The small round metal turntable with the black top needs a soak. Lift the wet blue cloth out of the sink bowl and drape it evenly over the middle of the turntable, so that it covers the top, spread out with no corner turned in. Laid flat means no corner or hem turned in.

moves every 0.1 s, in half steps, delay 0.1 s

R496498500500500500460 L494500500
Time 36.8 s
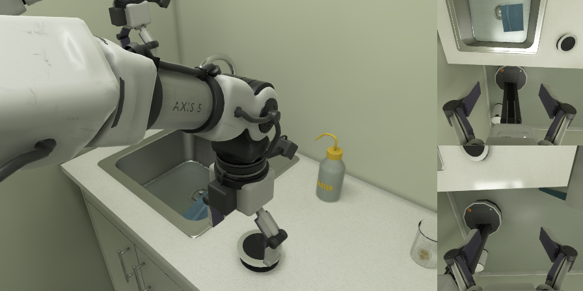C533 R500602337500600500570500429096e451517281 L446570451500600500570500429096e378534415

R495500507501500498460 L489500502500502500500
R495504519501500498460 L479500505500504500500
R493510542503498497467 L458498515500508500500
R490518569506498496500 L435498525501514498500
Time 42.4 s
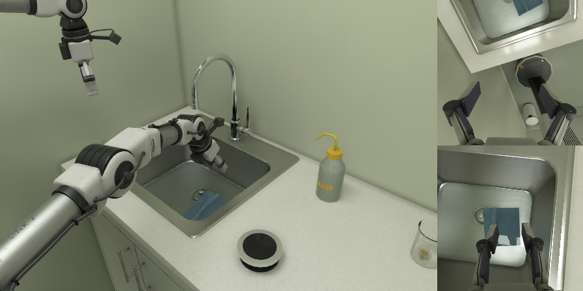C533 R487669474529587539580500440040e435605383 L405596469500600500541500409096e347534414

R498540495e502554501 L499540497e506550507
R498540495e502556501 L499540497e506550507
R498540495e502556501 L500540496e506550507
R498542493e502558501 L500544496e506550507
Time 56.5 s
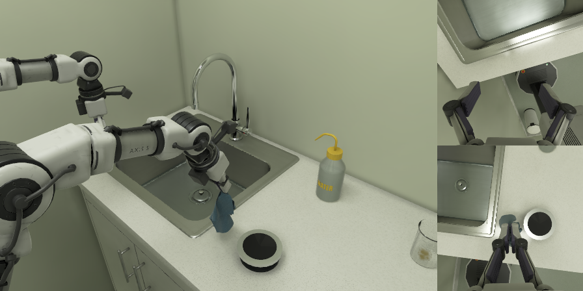C533 R492635410527589537580500440002e423570334 L405633468500600500541500409096e347572415

hold
hold
hold
hold
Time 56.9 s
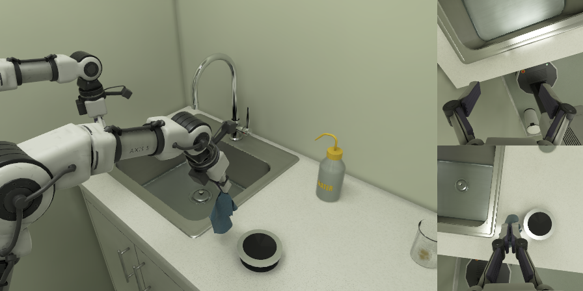C533 R492635410527589537580500440002e423570334 L405633468500600500541500409096e347572415

hold
hold
hold
hold
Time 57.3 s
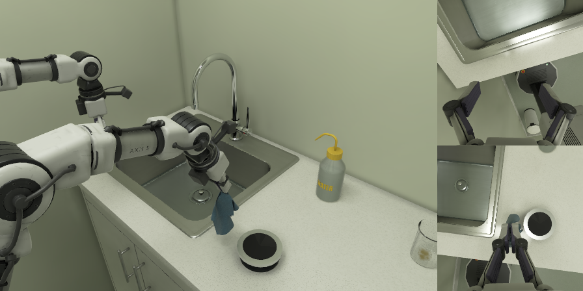C533 R492635410527589537580500440002e423570334 L405633468500600500541500409096e347572415

hold
hold
hold
hold
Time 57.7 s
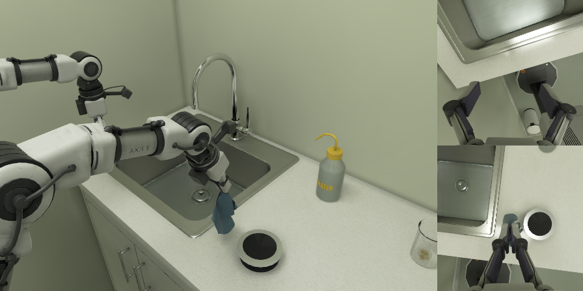C533 R492635410527589537580500440002e423570334 L405633468500600500541500409096e347572415

hold
hold
hold
hold
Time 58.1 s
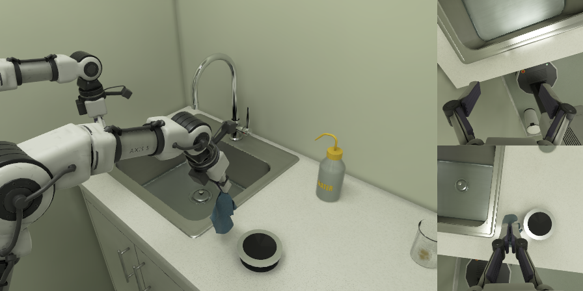C533 R492635410527589537580500440002e423570334 L405633468500600500541500409096e347572415

hold
hold
hold
hold
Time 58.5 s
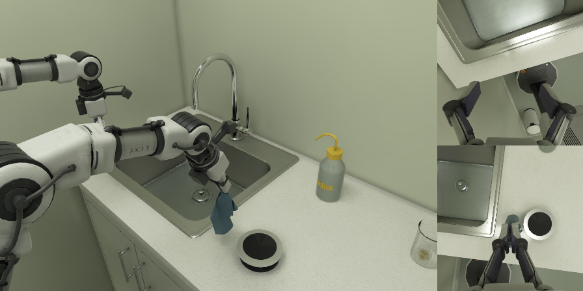C533 R492635410527589537580500440002e423570334 L405633468500600500541500409096e347572415

hold
hold
hold
hold
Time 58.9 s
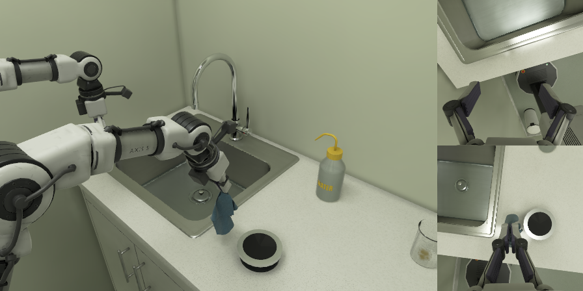C533 R492635410527589537580500440002e423570334 L405633468500600500541500409096e347572415

hold
hold
hold
hold
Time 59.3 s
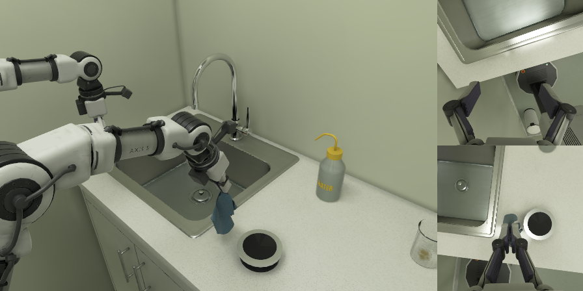C533 R492635410527589537580500440002e423570334 L405633468500600500541500409096e347572415

hold
hold
hold
hold
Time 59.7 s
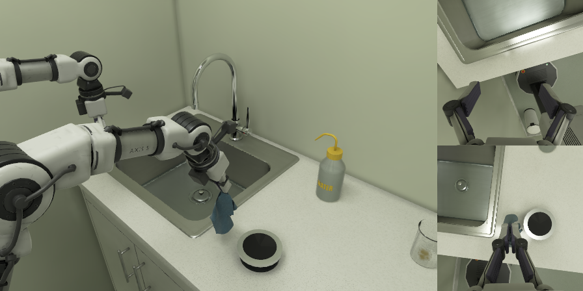C533 R492635410527589537580500440002e423570334 L405633468500600500541500409096e347572415

hold
hold
hold
hold
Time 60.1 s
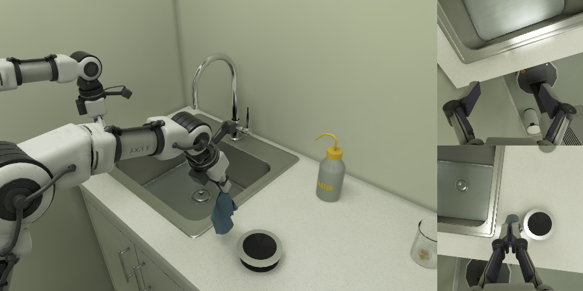C533 R492635410527589537580500440002e423570334 L405633468500600500541500409096e347572415

hold
hold
hold
hold
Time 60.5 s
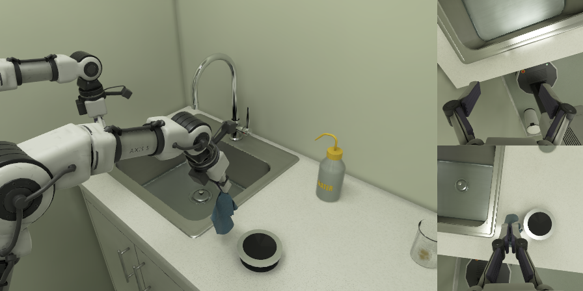C533 R492635410527589537580500440002e423570334 L405633468500600500541500409096e347572415

R507506494
R515514488
R530526481
R541532475501500498500
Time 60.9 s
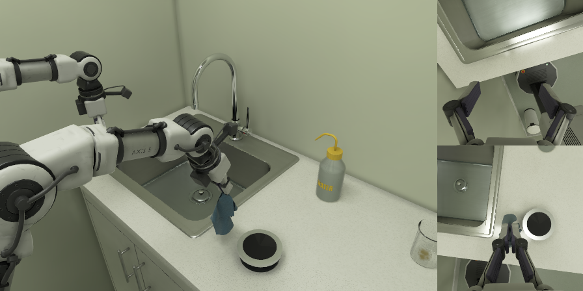C533 R494636408527589537580500440002e426570333 L405633468500600500541500409096e347572415

R550530467
R552522462
R554510458
R555506456
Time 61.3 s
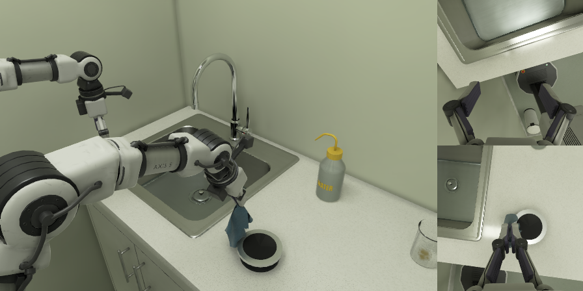C533 R504642402527589537580501441002e436573328 L405633468500600500541500409096e347572415

R555502456
R555504456
R554508458
R554516458
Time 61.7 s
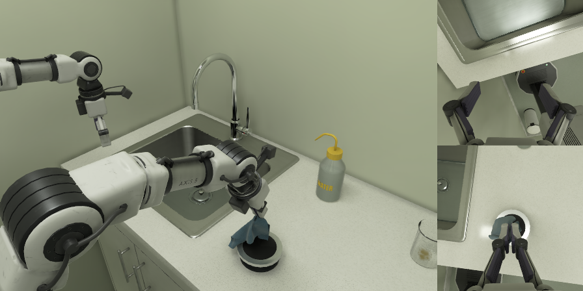C533 R515643394527589538580501441002e444576322 L405633468500600500541500409096e347572415

R551524461
R546532462
R540542468
R534550472
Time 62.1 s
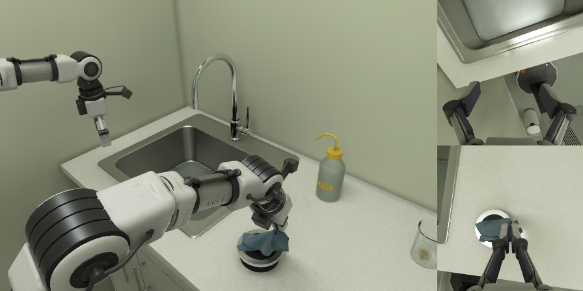C533 R525649387527589538580501441002e452580317 L406633468500600500541500409096e347572415

R525558479
R516564485
R510566489
R508564490
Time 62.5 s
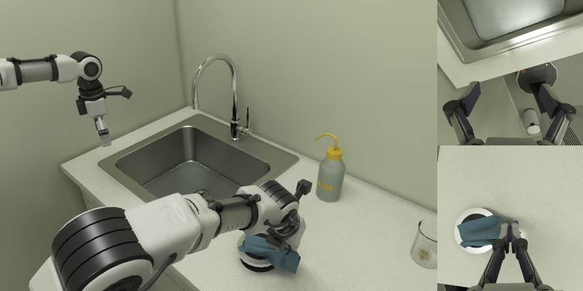C533 R531661383527589537580500441002e458585316 L406633468500600500541500409096e347572415

R505550491
R502536494
R499516497
hold
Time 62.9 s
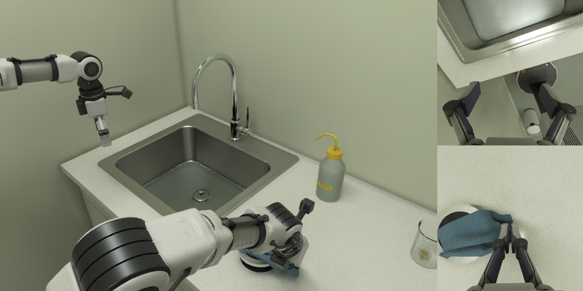C533 R532670381527589537580500440002e461588316 L406633468500600500541500409096e347572415

R498498499
hold
hold
hold
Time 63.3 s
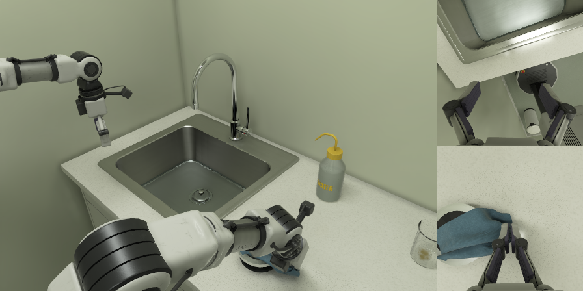C533 R532671381527589537580500440002e461588316 L405633468500600500541500409096e347572415

hold
R496498499498500499528
hold
hold
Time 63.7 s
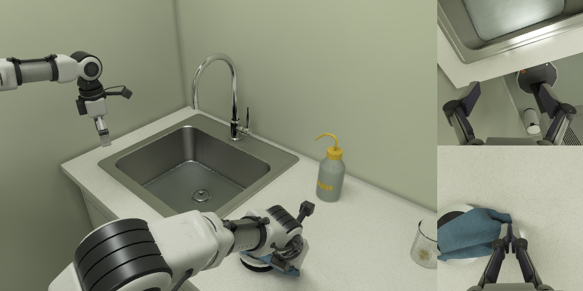C533 R532671381528589537580500440012e461588316 L406633468500600500541500409096e347572415

R497496501
hold
hold
R496490499
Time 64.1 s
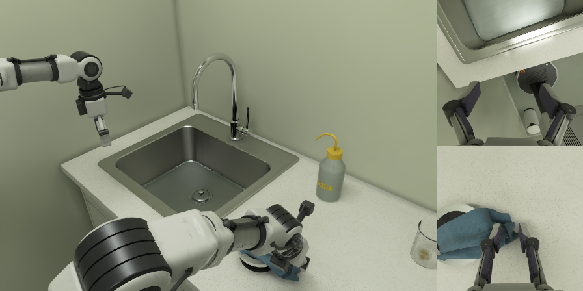C533 R532670381528589537580500440030e461588316 L406633468500600500541500409096e347572415

R496478499
R492456504
R486434510500502500500
R481432512501512503500
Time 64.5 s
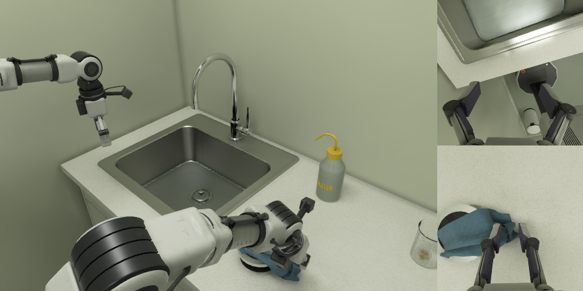C533 R532665382528589537580500440030e459586316 L406633468500600500541500409096e347572415

R483454511499526508500
R486478508498536512500
R488492508497540514500
R486492508499540515500
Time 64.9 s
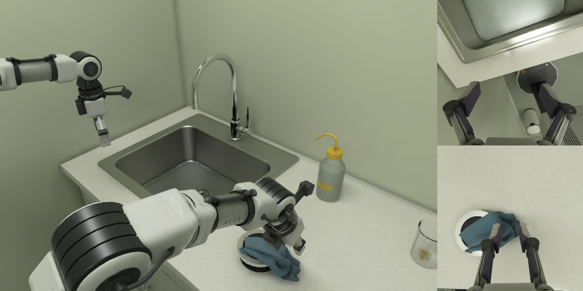C533 R529658384529591531569503427030e455583320 L405633468500600500541500409096e347572415

R484490509499540515500
R482488508499540515500
R481490510497542514500
R481492510497542514500
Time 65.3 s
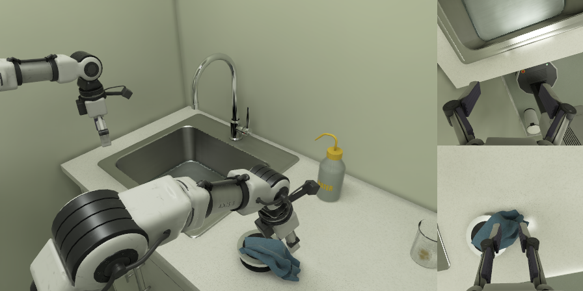C533 R527656386527594522546508411030e453583326 L405633468500600500541500409096e347572415

R483492513498540512500
R481492512500540513500
R481492512499540515500
R481492512499540515500
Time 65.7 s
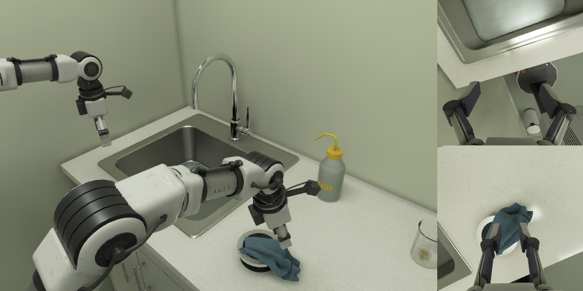C533 R524655388523596514519510402030e451585331 L405633468500600500541500409096e347572415

R481492512497540514500
R479492511497540514500
R479494511497542514500
R481492512500540513500
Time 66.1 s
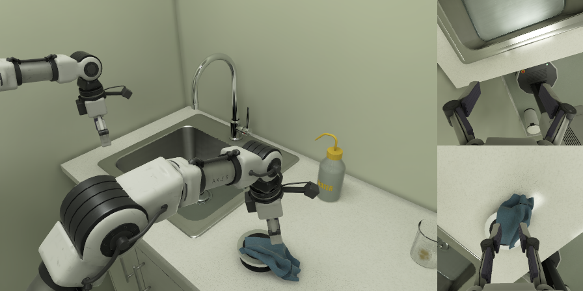C533 R520654390517598507491508401030e451587337 L405633468500600500541500409096e347572415

R481492512500540513500
R479492511499540515500
R479492511497542514500
R481494512497540514500
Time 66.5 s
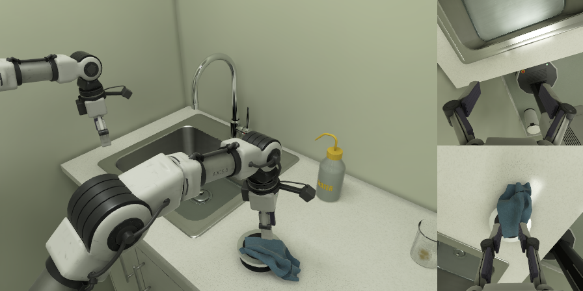C533 R517652393509600502464506407030e452590341 L405633468500600500541500409096e347572415

R481494510498536512500
R485494507498530510500
R488494504499522508500
R490496503500512504500
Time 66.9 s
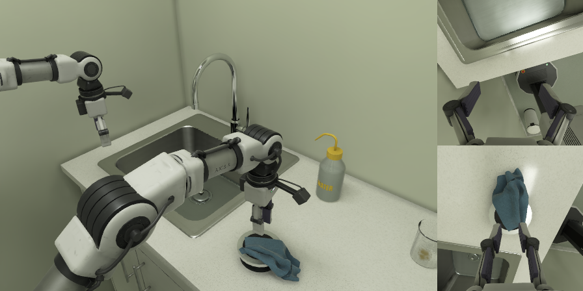C533 R514652395502600499443501418030e453593344 L405633468500600500541500409096e347572415

hold
hold
R499498497500500500500
hold
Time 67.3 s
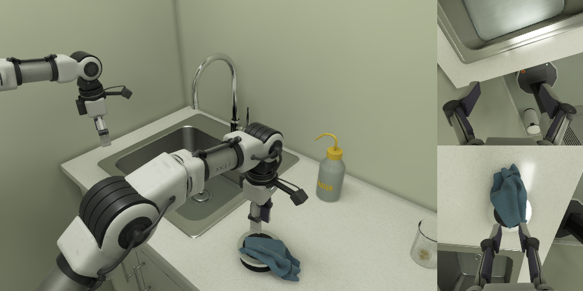C533 R513651395500600500440500420030e453594344 L405633468500600500541500409096e347572415

hold
R496500499
hold
hold
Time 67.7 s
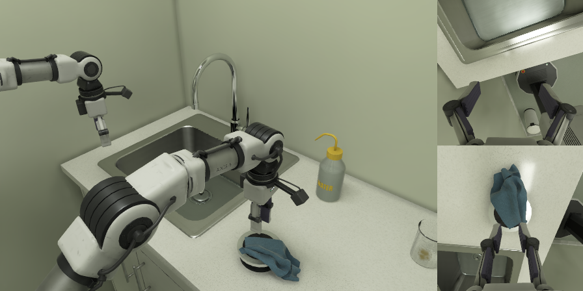C533 R514652395500600500440500420030e453594344 L405633468500600500541500409096e347572415

hold
hold
hold
hold
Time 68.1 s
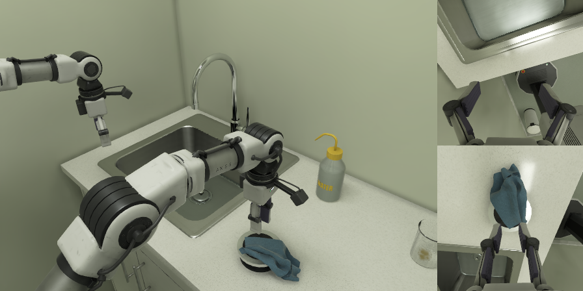C533 R513652395500600500440500420030e453594344 L405633468500600500541500409096e347572415

hold
hold
hold
hold
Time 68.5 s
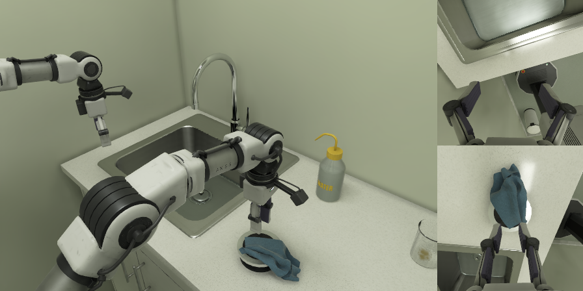C533 R513652395500600500440500420030e453594344 L405633468500600500541500409096e347572415

hold
hold
hold
hold
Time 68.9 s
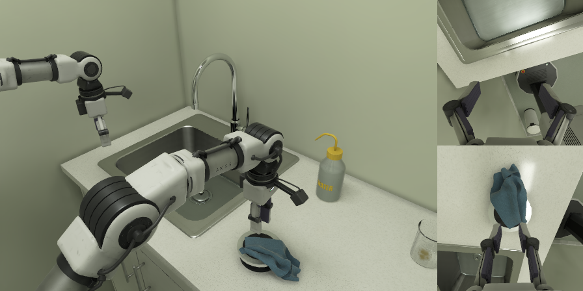C533 R513652395500600500440500420030e453594344 L405633468500600500541500409096e347572415

hold
hold
hold
hold
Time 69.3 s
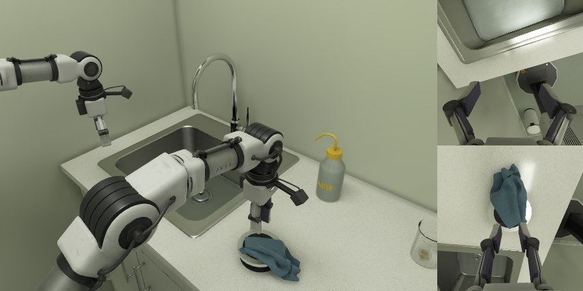C533 R513652395500600500440500420030e453594344 L405633468500600500541500409096e347572415

hold
hold
hold
hold
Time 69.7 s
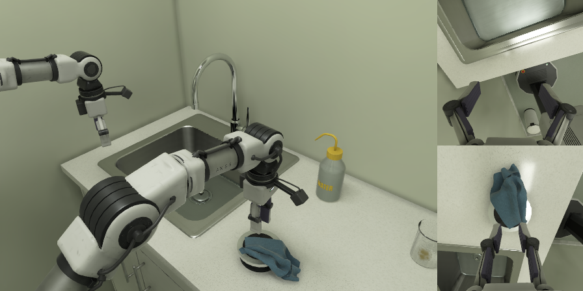C533 R513652395500600500440500420030e453594344 L405633468500600500541500409096e347572415

hold
hold
hold
hold
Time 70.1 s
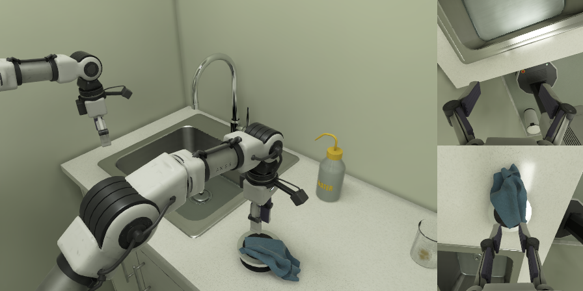C533 R513652395500600500440500420030e453594344 L405633468500600500541500409096e347572415

hold
hold
hold
hold
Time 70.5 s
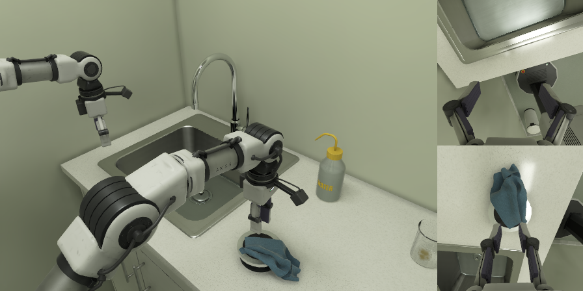C533 R513652395500600500440500420030e453594344 L405633468500600500541500409096e347572415

hold
hold
hold
hold
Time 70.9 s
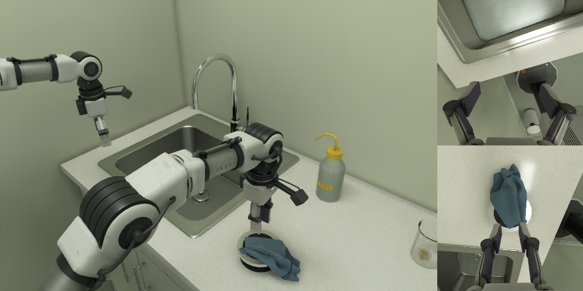C533 R513652395500600500440500420030e453594344 L405633468500600500541500409096e347572415

hold
hold
hold
hold
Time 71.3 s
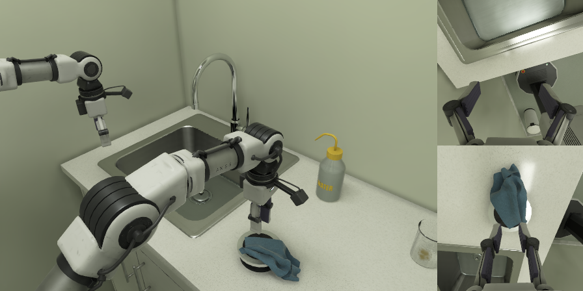C533 R513652395500600500440500420030e453594344 L405633468500600500541500409096e347572415

hold
hold
hold
hold
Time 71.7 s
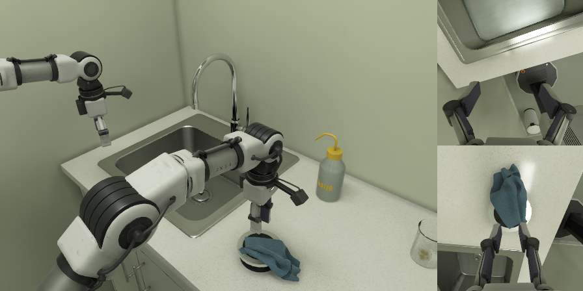C533 R513652395500600500440500420030e453594344 L405633468500600500541500409096e347572415

hold
hold
hold
hold
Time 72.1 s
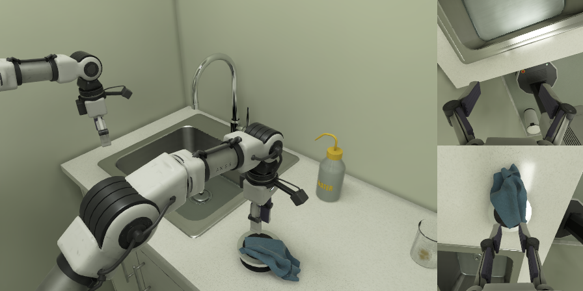C533 R513652395500600500440500420030e453594344 L405633468500600500541500409096e347572415

hold
hold
hold
hold
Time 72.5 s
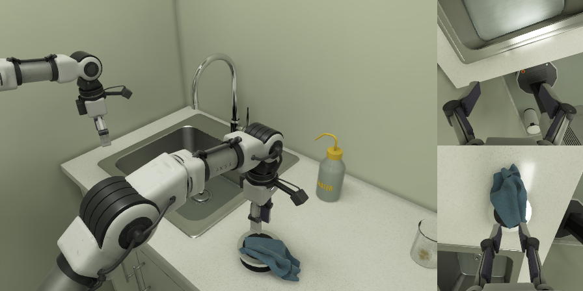C533 R513652395500600500440500420030e453594344 L405633468500600500541500409096e347572415

hold
hold
hold
hold
